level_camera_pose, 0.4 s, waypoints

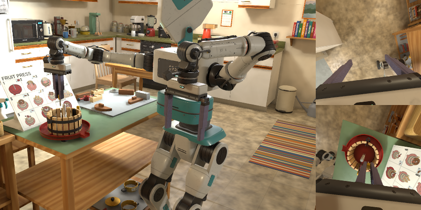R -471 441 1465, 1 100 1, -92 0 39, 15. L 101 385 942, 0 100 0, -72 0 69, 128. Base. Camera 630, 1 30 95, 100 -4 0
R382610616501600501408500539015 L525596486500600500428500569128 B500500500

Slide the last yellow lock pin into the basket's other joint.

R376616593500600500414500551000
